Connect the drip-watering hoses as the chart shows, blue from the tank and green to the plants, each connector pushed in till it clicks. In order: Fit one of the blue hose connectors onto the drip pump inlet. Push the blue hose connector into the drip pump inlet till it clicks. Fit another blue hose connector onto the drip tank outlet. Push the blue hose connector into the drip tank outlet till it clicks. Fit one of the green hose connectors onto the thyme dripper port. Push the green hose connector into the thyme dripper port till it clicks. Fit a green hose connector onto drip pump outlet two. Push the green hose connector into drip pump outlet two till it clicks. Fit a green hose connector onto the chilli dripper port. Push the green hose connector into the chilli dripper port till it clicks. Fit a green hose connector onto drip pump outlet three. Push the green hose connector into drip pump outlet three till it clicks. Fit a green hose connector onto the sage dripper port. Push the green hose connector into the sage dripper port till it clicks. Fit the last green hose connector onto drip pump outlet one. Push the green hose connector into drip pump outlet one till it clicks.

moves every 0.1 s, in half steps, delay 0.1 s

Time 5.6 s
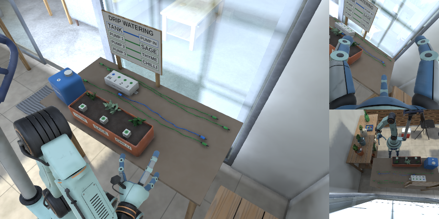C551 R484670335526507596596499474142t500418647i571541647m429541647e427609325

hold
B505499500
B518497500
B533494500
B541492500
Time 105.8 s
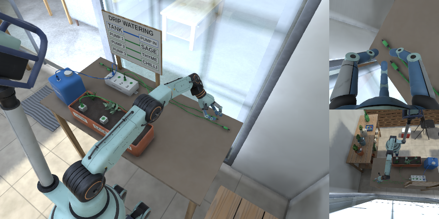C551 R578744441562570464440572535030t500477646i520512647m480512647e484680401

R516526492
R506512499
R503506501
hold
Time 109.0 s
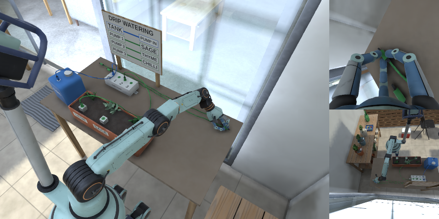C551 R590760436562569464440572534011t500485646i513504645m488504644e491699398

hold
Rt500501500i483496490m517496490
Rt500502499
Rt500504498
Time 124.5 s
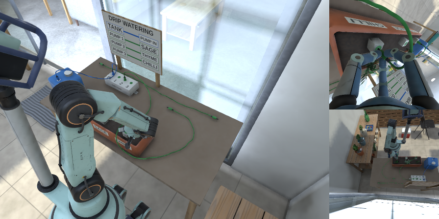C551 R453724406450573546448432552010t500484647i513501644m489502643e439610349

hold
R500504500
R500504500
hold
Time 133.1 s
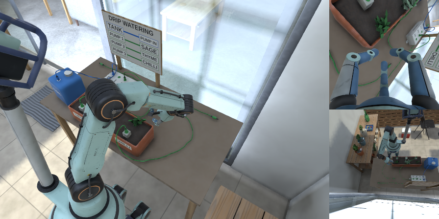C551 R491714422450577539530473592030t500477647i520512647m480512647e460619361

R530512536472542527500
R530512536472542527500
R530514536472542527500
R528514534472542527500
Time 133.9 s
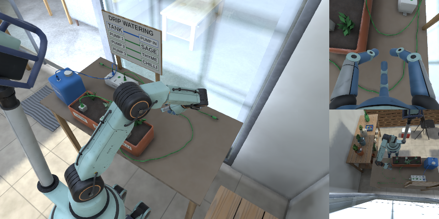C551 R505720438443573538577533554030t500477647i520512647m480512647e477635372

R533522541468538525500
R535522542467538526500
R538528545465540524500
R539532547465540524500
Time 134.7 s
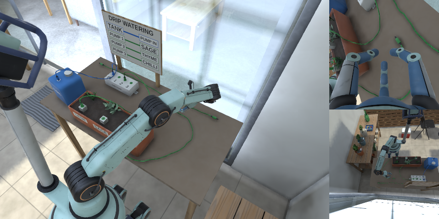C551 R520734458437570533568571480030t500477647i520512647m480512647e493669387

R507562538481520512500
R497562530
R493544519
R494528509500502500500
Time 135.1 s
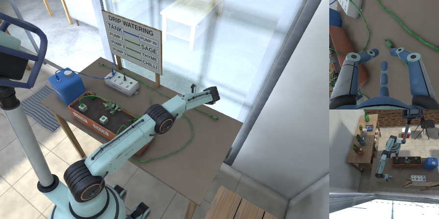C551 R520746465436570533562572468030t500477647i520512647m480512647e495684391

R498512504
R498506501
hold
R500500500
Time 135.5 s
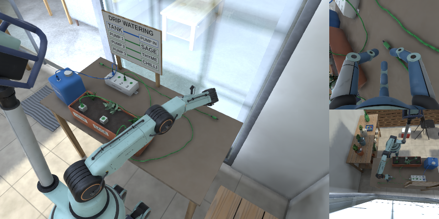C551 R520748465436570533561572467030t500477647i520512647m480512647e495684391

hold
hold
R492508505t500501500i499499500m501499500
R484516512t500509497i489494496m510494496
R480522517502500499500t500503500i497498500m503498500
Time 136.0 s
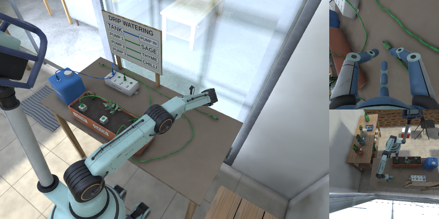C551 R518750467436570533561572467026t500479646i519511646m482511646e494684392

R477528517t500511495i486492493m513492493
R478528514t500498501i502501501m498501501
R480528513
R485526510m494504504
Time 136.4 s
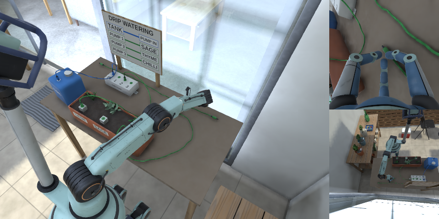C551 R514756470436570534562572468016t500483645i513508645m486508645e492685394

R490524506
R495518503
R498512501
hold
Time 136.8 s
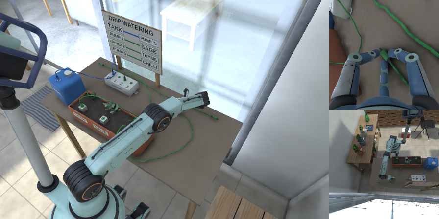C551 R512760471436569534562572468022t500481646i516509646m484509646e492686395

Ri501501501
R498502501
Ri501502501
Rm499503500
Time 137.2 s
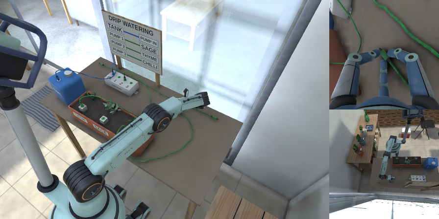C551 R512760471437570534562572468021t500481646i516508646m484508646e492686395

Rt500504500i491496500m509496500
Ri485492493m516492493
Ri486493493m514492493
Ri489496494m511497494
Ri490501496m510501496
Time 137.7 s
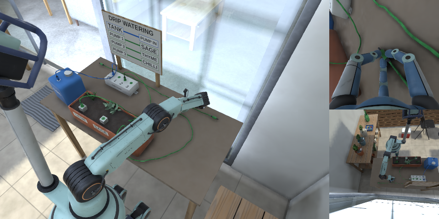C551 R512760471437570534562572468011t500484646i512503645m488504646e492686395

hold
hold
hold
hold
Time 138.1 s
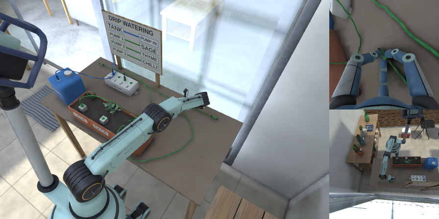C551 R512760471437570534562572468012t500485646i512504645m488505646e492686395

hold
Ri482493489m518492489
hold
hold
Ri483497490m517496490
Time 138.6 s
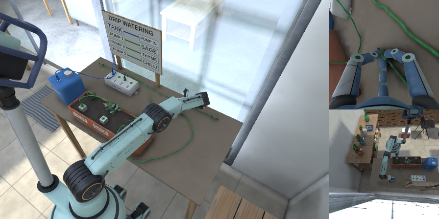C551 R512760471437570534562572468011t500484647i512501644m488502645e492686395

Ri483497491m517496491
Rt500502500
Rt500503500
hold
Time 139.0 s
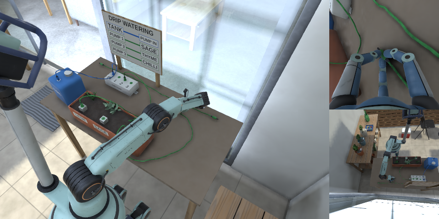C551 R512760471437570534562572468011t500484647i512501644m488502645e492686395

hold
hold
R500488500
R500474500
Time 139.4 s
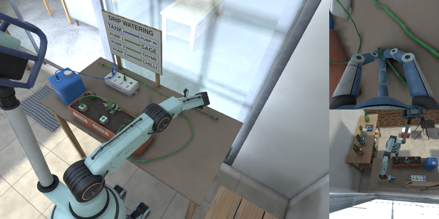C551 R512760471436570534562572468010t500485647i512501644m488502645e492686395

R500456500
R499442498499498498500
R495424496496490486500
R489412493489480471500
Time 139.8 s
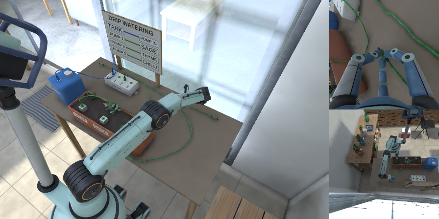C551 R512749470437571532564570468010t500485647i512501644m488502645e491680394

R484414493482472457500
R485422495480466449500
R486428500480466446500
R487426501483466442500
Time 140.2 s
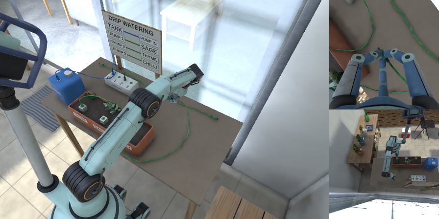C551 R510732468460591512588542478010t500485647i512501644m488502645e481663396

R487420501491470440500
R488408503502476440500
R488396503526490448500
R489388502547500459500
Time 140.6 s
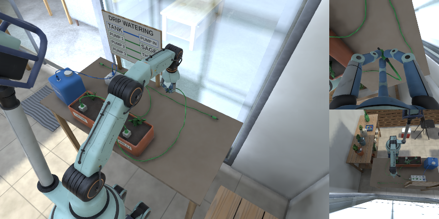C551 R508714469501600507600500495010t500485647i512501644m488502645e465644393

R488380500555504463500
R487378506554504469500
R486374511540504482500
R483366518526506493500
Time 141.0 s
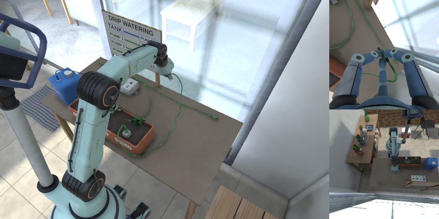C551 R506683471526585546596477486010t500485647i512501644m488502645e447618368

R477370527513506499500
R466374536507504503500
R449384551504498507500
R432402561503494508500
